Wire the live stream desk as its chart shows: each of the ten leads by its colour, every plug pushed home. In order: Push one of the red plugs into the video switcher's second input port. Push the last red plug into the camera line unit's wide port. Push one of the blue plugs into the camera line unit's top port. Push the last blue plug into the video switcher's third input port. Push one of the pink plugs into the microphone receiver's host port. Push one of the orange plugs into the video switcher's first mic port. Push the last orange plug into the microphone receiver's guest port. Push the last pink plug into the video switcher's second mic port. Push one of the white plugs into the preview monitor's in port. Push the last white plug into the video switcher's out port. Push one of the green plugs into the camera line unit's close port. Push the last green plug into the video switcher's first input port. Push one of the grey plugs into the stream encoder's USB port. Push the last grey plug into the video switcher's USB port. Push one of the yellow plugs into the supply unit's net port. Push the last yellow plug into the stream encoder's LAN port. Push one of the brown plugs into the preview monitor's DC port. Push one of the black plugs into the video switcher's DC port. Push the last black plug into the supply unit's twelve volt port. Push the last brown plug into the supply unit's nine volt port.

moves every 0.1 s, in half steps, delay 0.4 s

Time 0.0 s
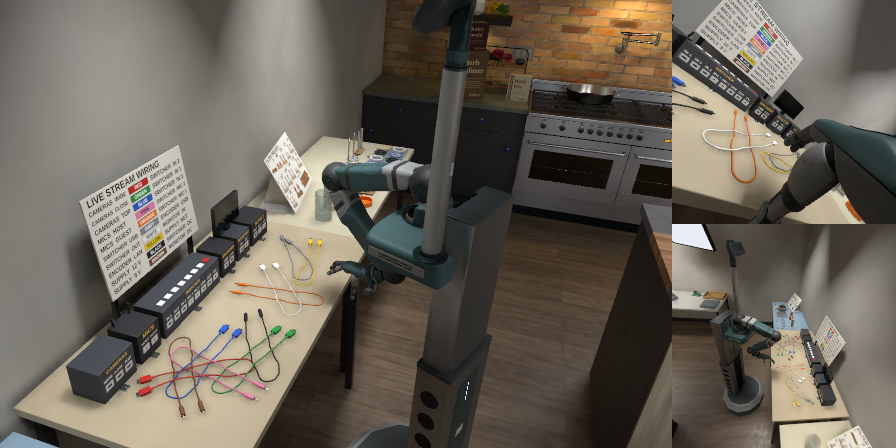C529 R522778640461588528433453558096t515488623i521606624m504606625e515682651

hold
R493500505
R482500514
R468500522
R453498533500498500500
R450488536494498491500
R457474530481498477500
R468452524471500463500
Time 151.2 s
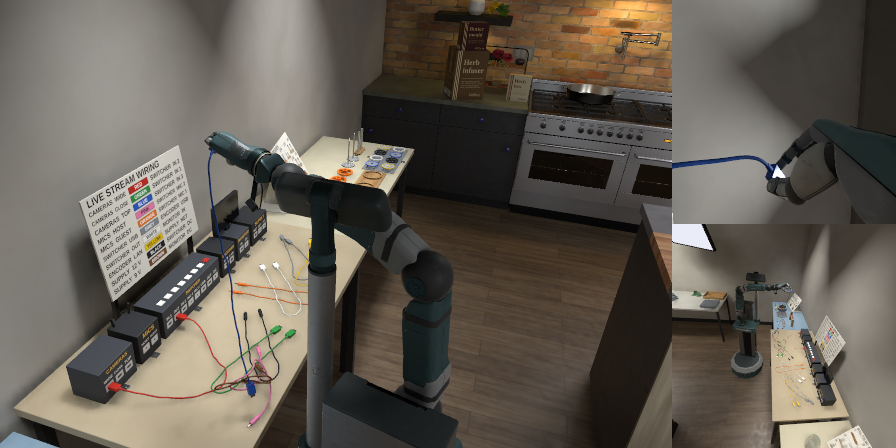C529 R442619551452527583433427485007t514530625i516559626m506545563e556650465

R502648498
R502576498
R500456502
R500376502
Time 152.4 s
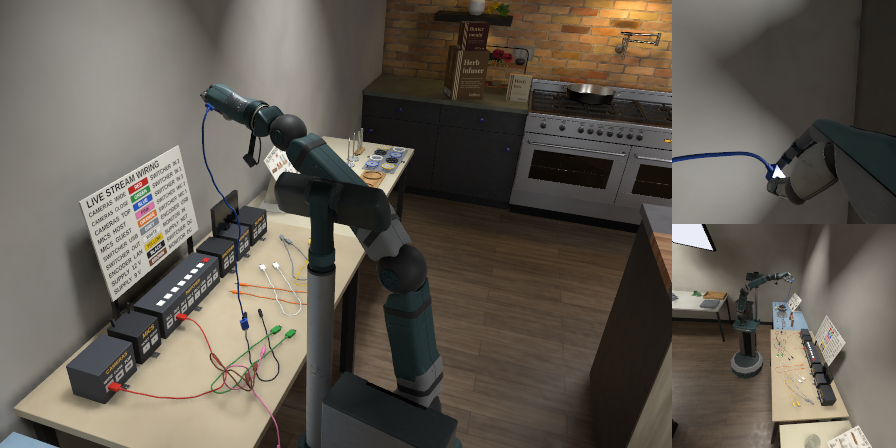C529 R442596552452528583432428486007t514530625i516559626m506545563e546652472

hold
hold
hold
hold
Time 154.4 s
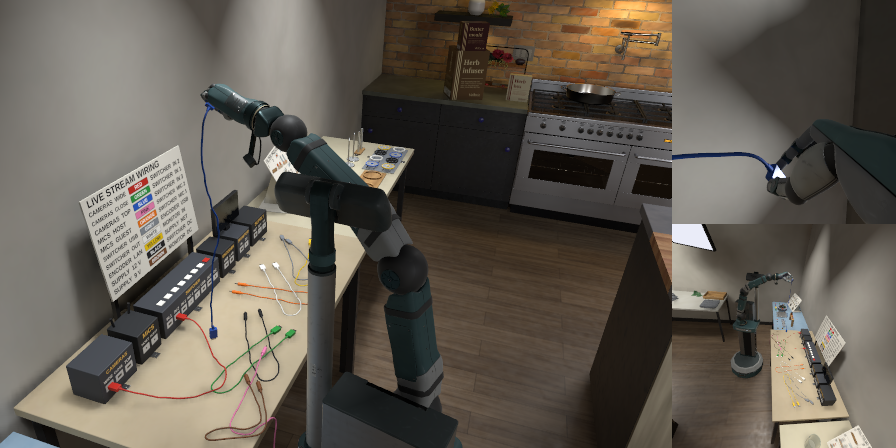C529 R442596551452528583432428485007t514530625i516559626m506545563e546652472

hold
hold
hold
hold
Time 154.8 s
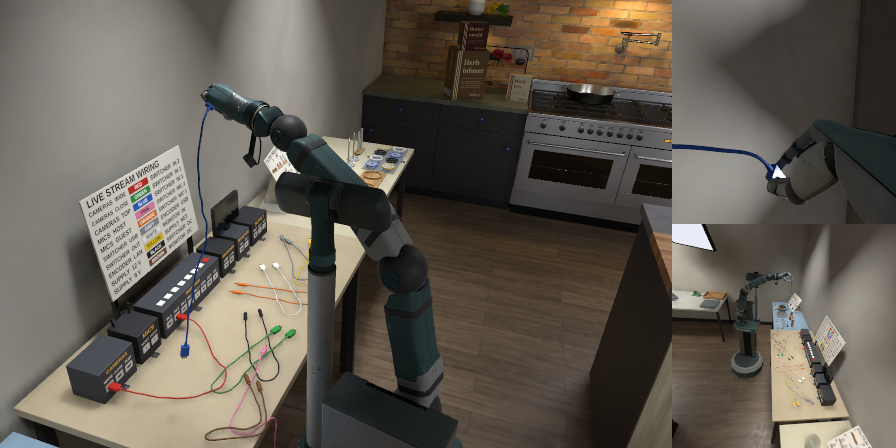C529 R442596551452528583433428485007t514530625i516559626m506545563e546652472

hold
hold
hold
hold
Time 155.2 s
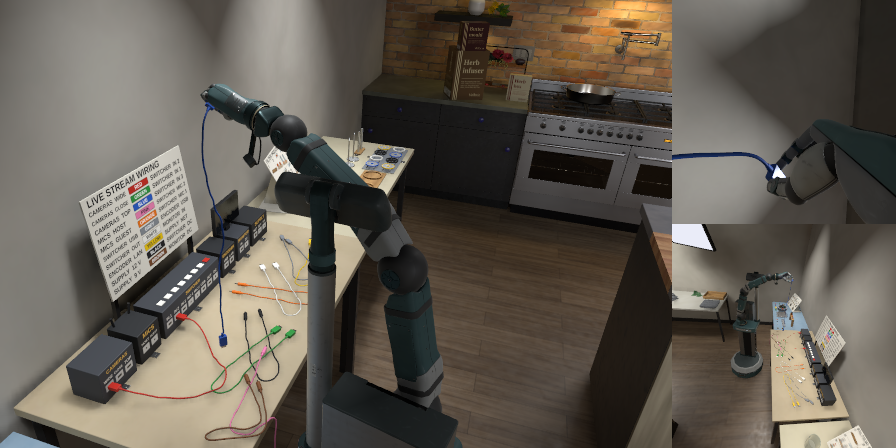C529 R442596551452528583432428485007t514530625i516559626m506545563e546652472

hold
hold
hold
hold
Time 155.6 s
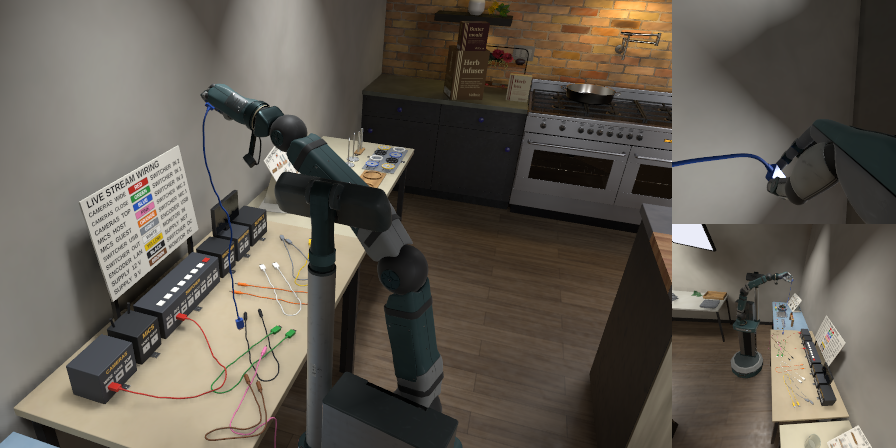C529 R442596551452528583432428485007t514530625i516559626m506545563e546652472

Rt504530488
hold
hold
hold
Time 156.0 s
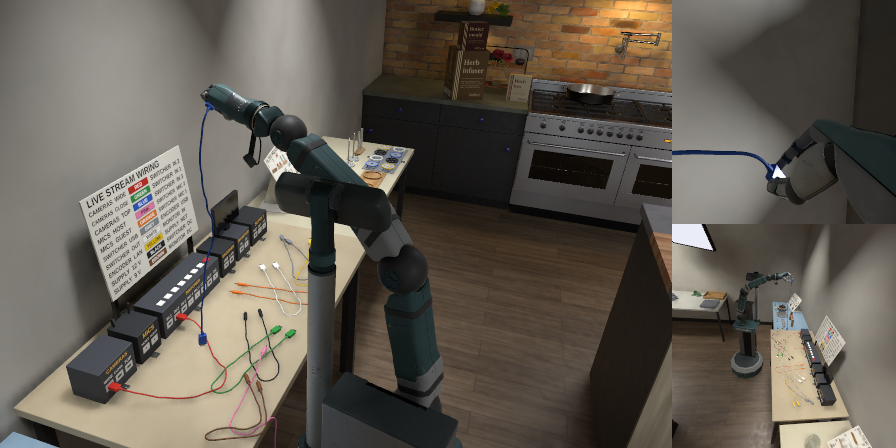C529 R442596551452528583433428485007t514530625i516559626m506545563e546652472

hold
hold
hold
hold
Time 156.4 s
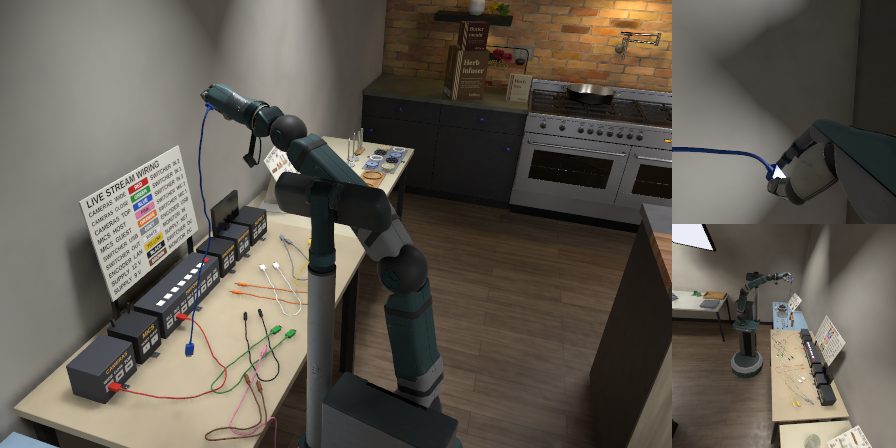C529 R442596551452528583433428485007t513530624i516559626m506545563e546652472

hold
hold
hold
hold
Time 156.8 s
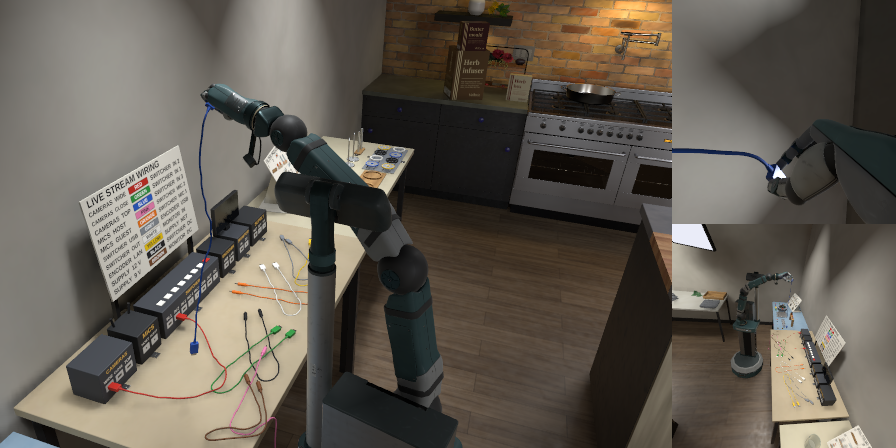C529 R442596551452528583433428485007t513530624i516559626m506545563e546652472

hold
hold
hold
hold
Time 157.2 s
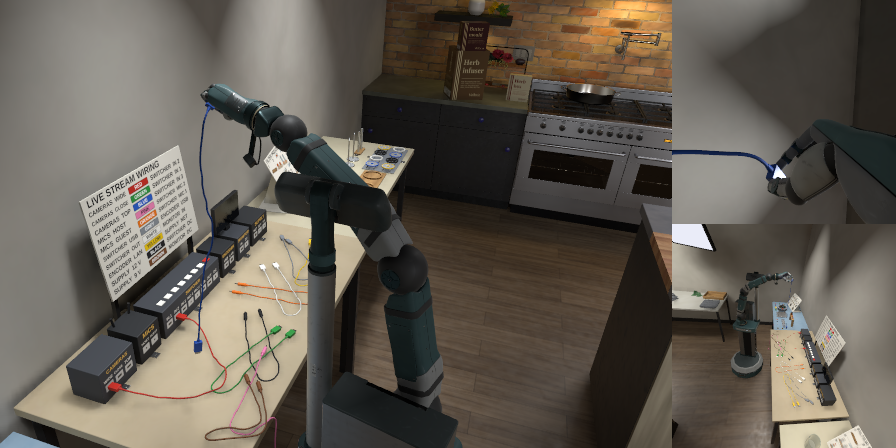C529 R442596551452528583433428485007t513530624i516559626m506545563e546652472

hold
hold
hold
hold
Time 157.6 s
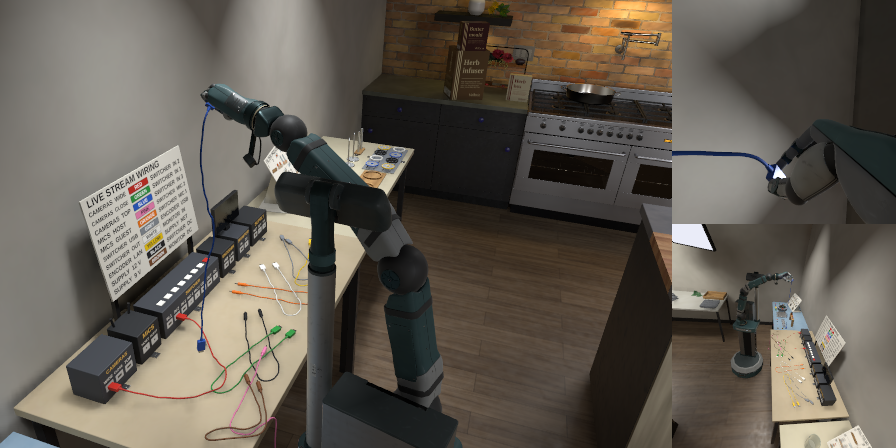C529 R442596551452528583433428485007t513530624i516559626m506545563e546652472

hold
hold
hold
hold
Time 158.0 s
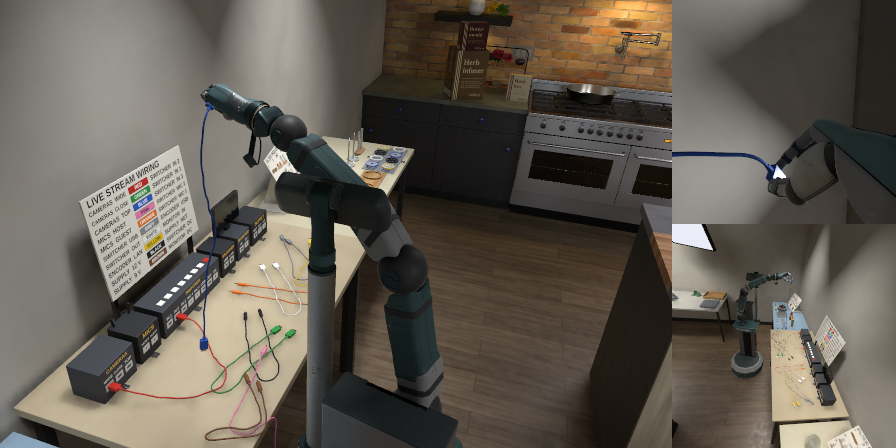C529 R442596551452528583433428485007t513530624i516559626m506545563e546652472

hold
hold
hold
hold
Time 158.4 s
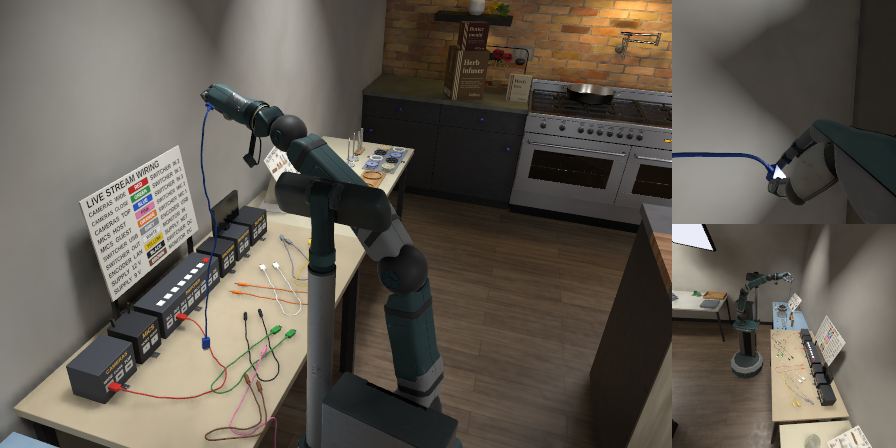C529 R442596551452528583433428485007t513530624i516559626m506545563e546652472

hold
hold
hold
hold
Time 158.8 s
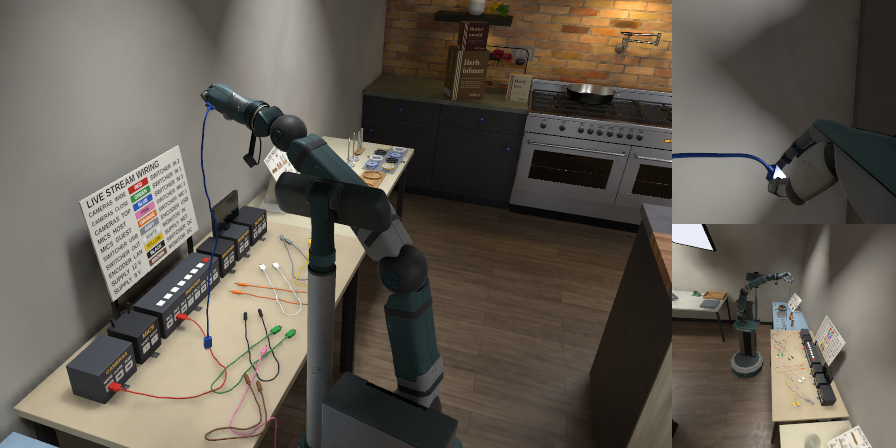C529 R442596551452528583433428485007t513530624i516559626m506545563e546652472

Rt507529488
hold
hold
hold
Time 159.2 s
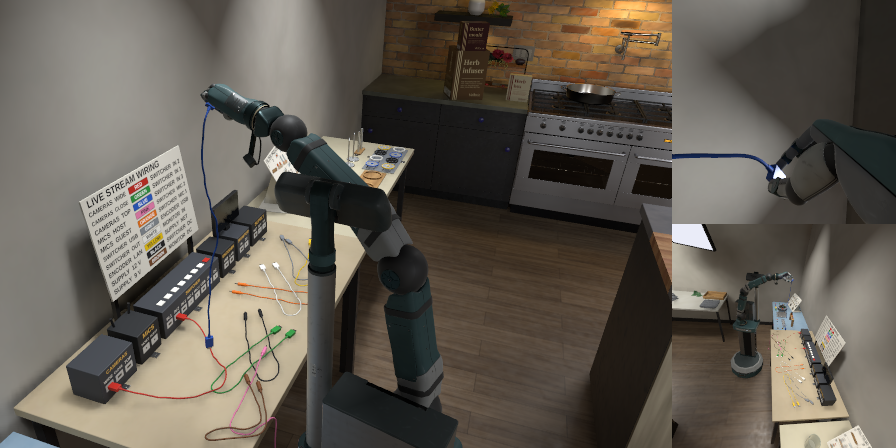C529 R442596551452528583433428485007t512530624i516559626m506545563e546652472

hold
hold
hold
hold
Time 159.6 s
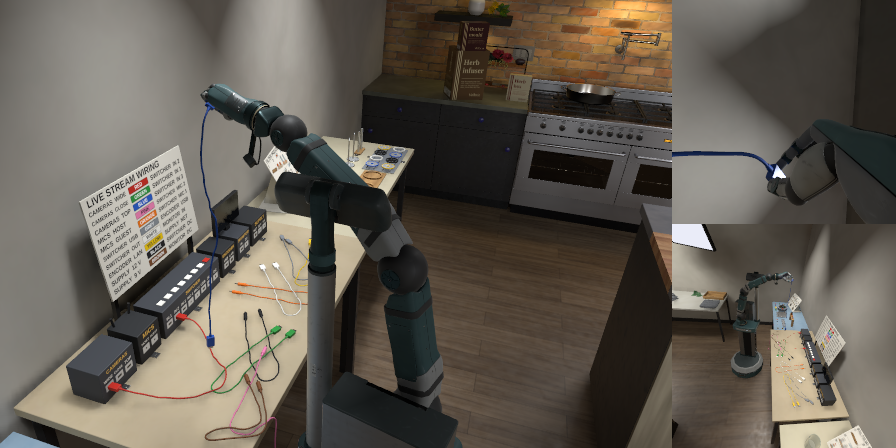C529 R442596551452528583433428485007t514530624i516559626m506545563e546652472

hold
hold
hold
hold
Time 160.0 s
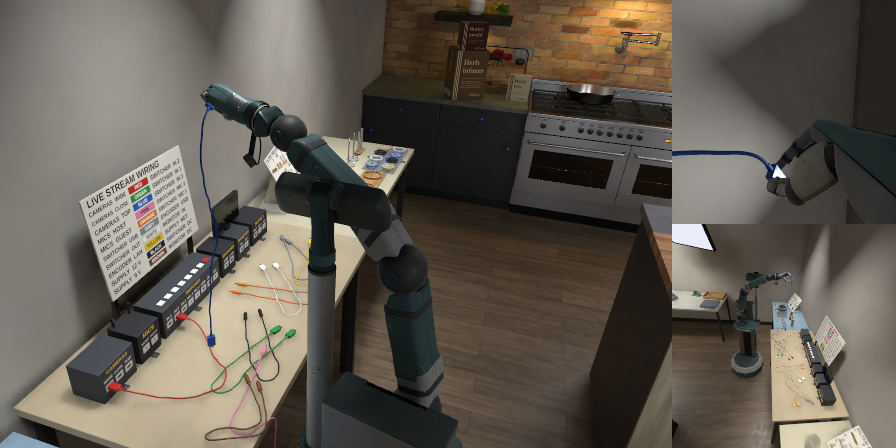C529 R442596551452528583433428485007t514530624i516559626m506545563e546652472

hold
hold
B506500500
B518500501
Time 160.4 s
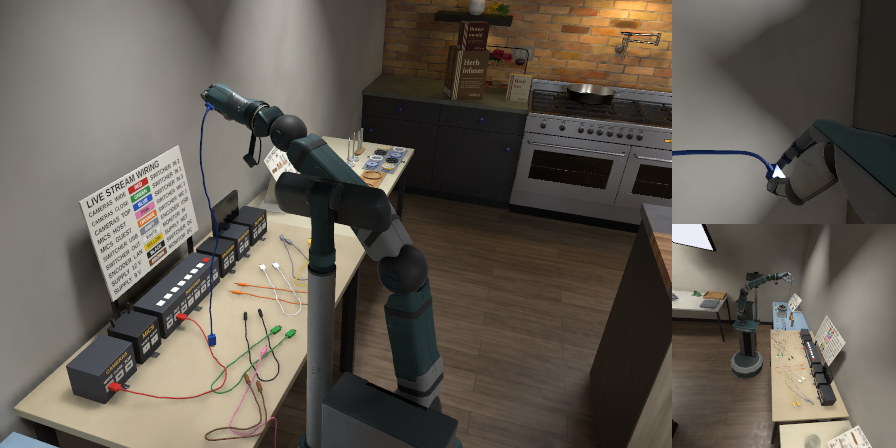C529 R442596551452528583433428485007t514530624i516559626m506545563e546652472

B532500502
B544500502
B553500502
Rt504529489 B559500502
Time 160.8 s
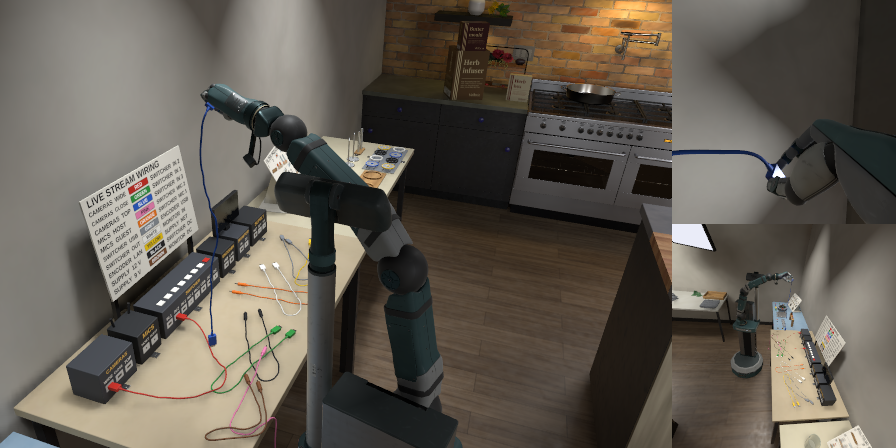C529 R442596551452528583432428485007t515530624i516559626m506545563e547652473

B562500502
B560500502
B555500502
B546500502
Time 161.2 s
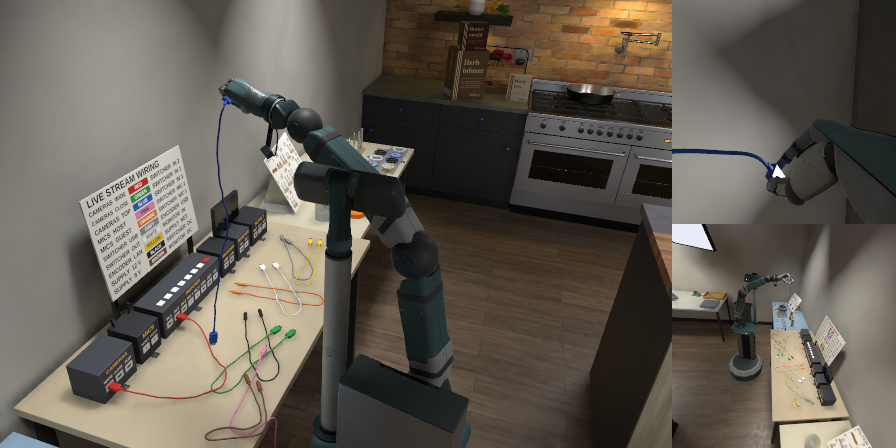C529 R451596567452528583433428485007t515530624i516559626m506545563e555652488

B535500501
B522500501
B509500501
B504500504
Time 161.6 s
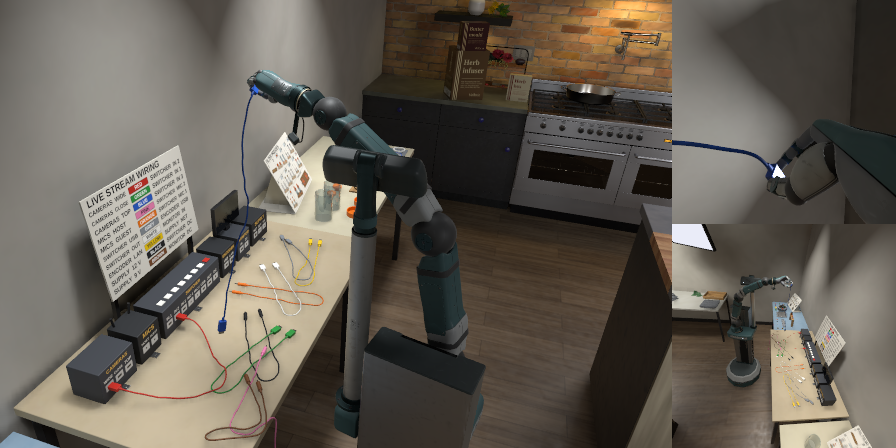C529 R463596589451528583433428485007t515530624i516559626m506545563e568652510

B507500509
B513500516
B519501524
B525501531
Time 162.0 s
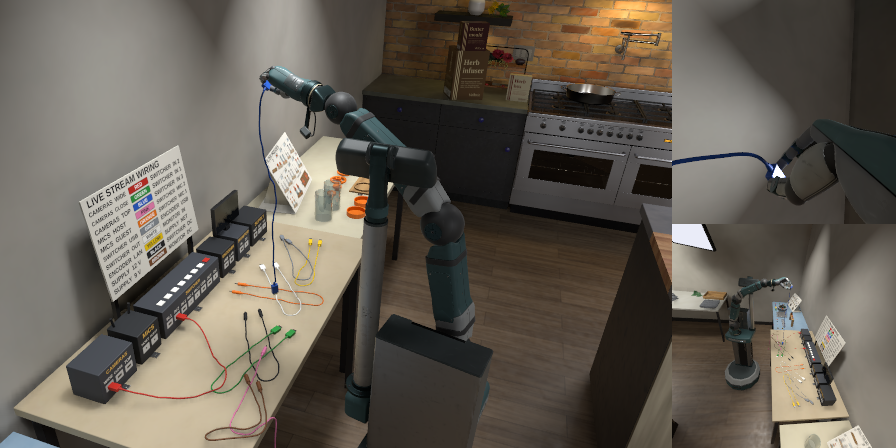C529 R468596598451528582433428484007t515530624i516559626m506545563e573652519

B530501537
R500500502 B534501542
B539502549
Rt503529489 B544502555
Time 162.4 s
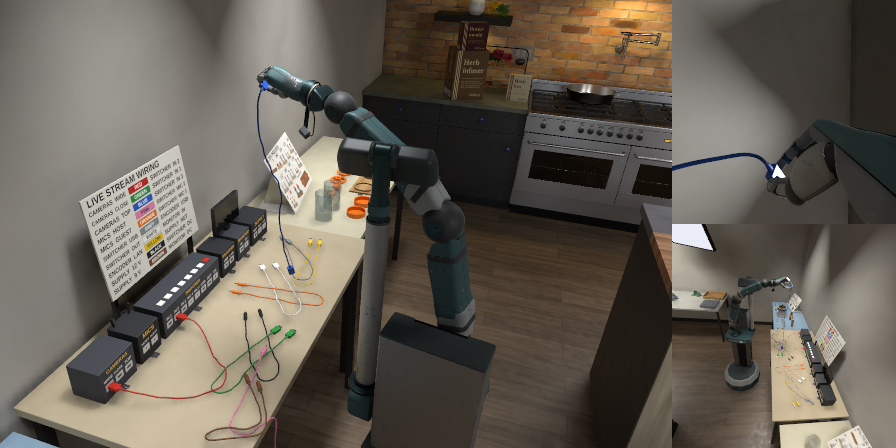C529 R466596597447528580434428481007t514530624i516559626m506545563e575652524

B548503559
B551503564
R500500500 B555504568
R500500498500500500500 B558504572
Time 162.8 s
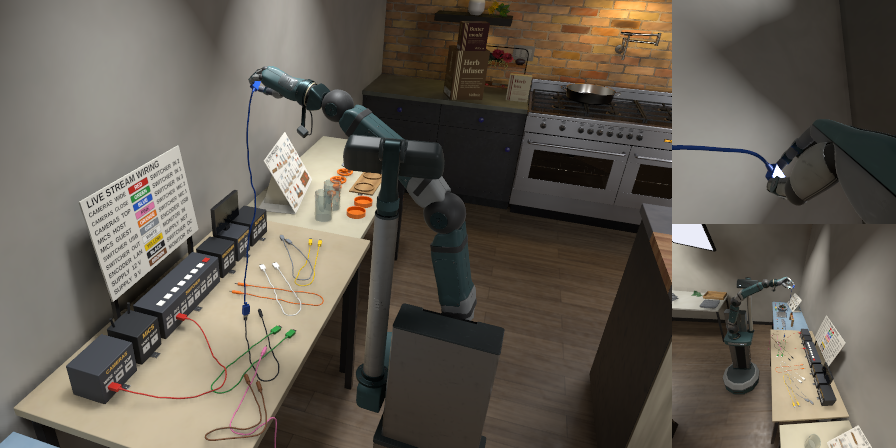C529 R460596594437528573436428473007t515530624i516559626m506545563e578652536

B561504574
B563505577
R498500498 B565505581
B566505581
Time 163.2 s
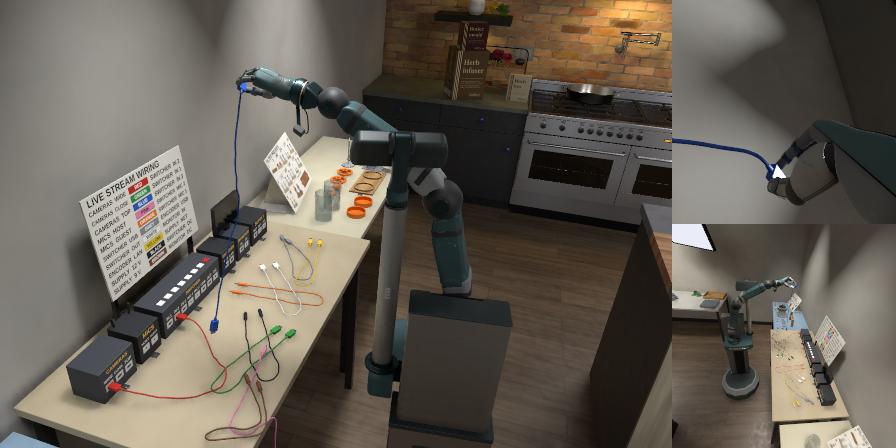C529 R453596589424528559443428461007t513530624i516559626m506545563e579652555

B567505582
B568506584
B568506584
B567506582
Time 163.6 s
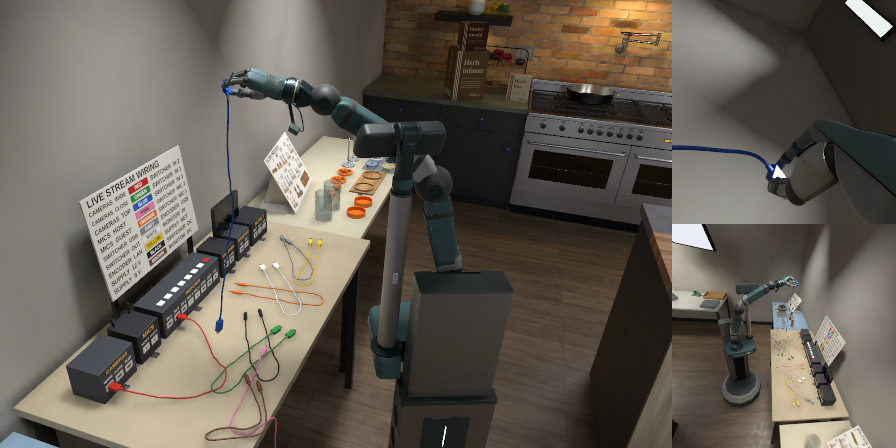C529 R445596582412528540454428449007t513530624i516559626m506545563e576652578

B566506580
B565505579
B563505577
B561505576
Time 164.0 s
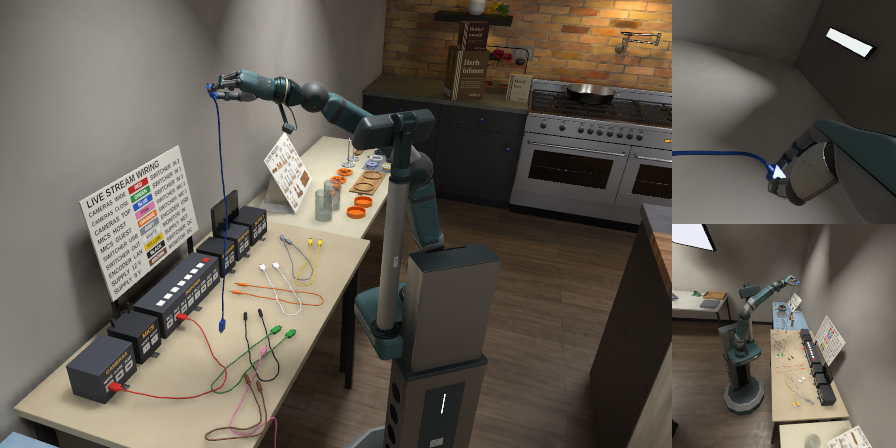C529 R439596572405528516469428438007t513530624i516559626m506545563e566652602

B559505573
B556504568
B553504563
B549504559
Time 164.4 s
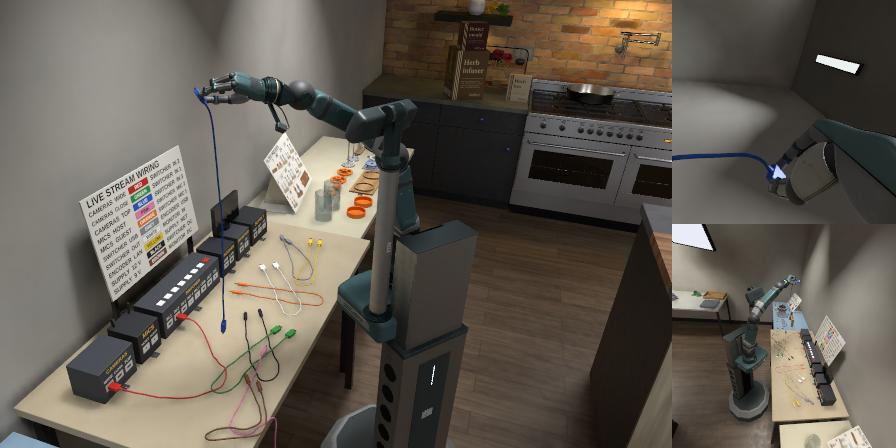C529 R435596562404528493484428433007t513530624i516559626m506545563e552652622

R502500498 B545503555
B540503547
B536502542
Rt506529489 B531502535
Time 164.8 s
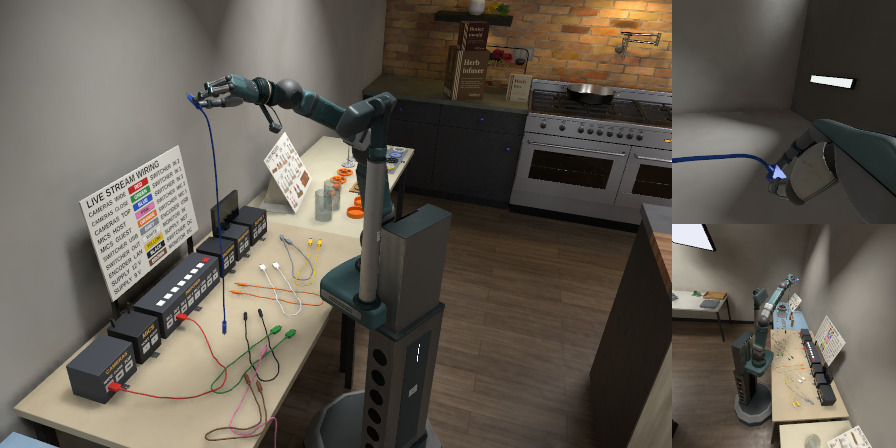C529 R434596553408528472499428431007t512530624i516559626m506545563e535652636

B526502529
R502500500 B521501522
B516501514
R498498502 B510501510
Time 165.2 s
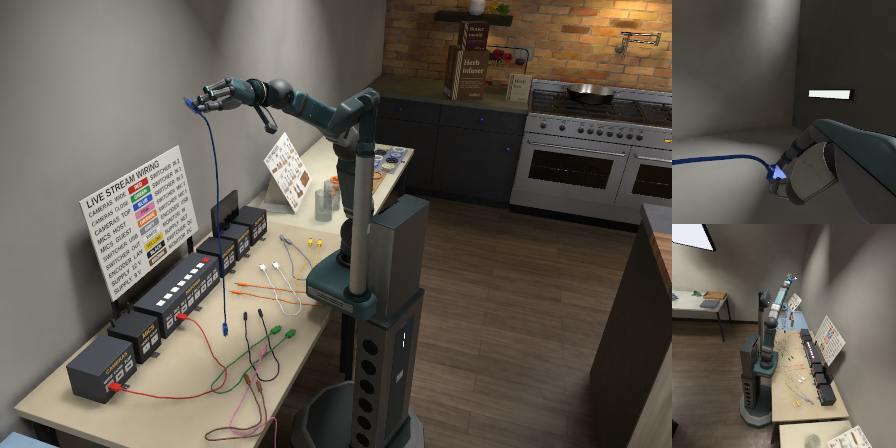C529 R435596545414528458510428432007t512530624i516559626m506545563e521652644

R500498502 B505501505
hold
hold
hold
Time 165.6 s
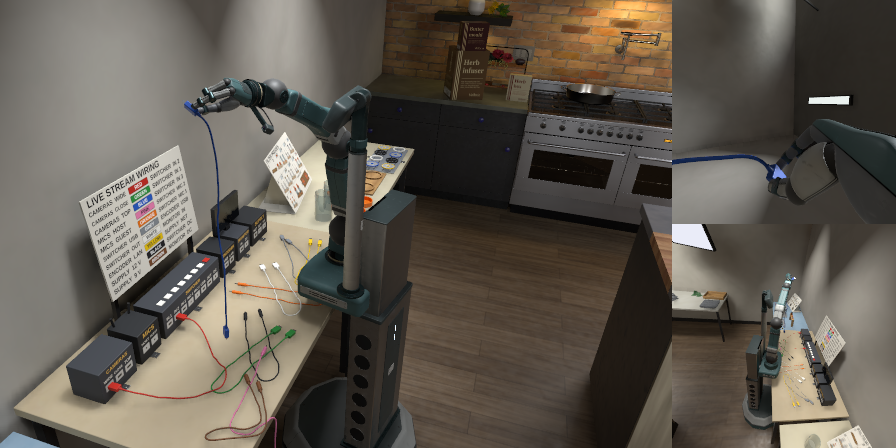C529 R435596542417528451516428433007t513530624i516559626m506545563e514652647

R500500500
hold
hold
hold
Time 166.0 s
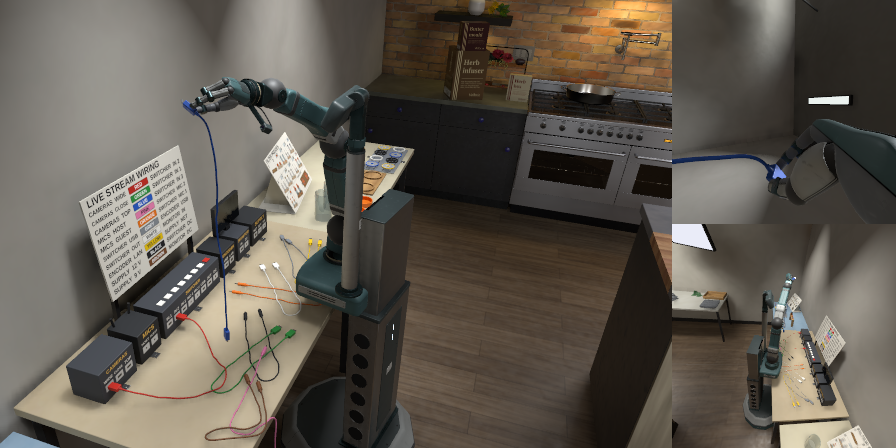C529 R435596542417528451516428433007t513530624i516559626m506545563e513652648

Rt507529488
hold
B500500500
hold
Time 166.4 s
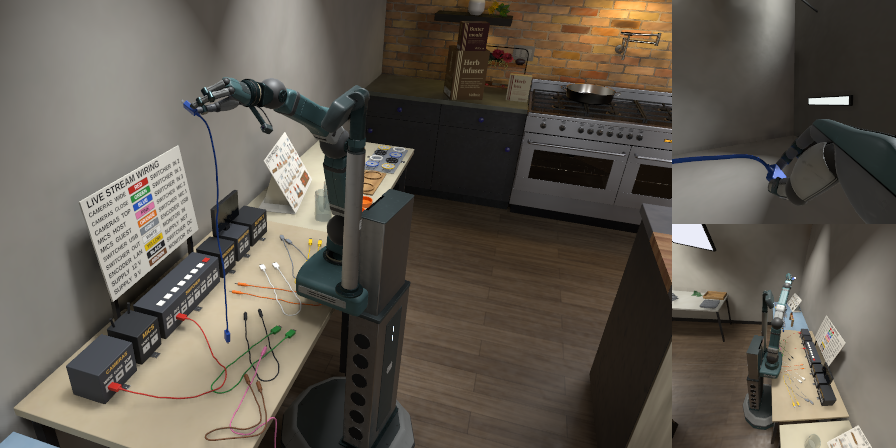C529 R435596542418528451516428433007t513530624i516559626m506545563e513652647

hold
hold
hold
R489510518505504495500
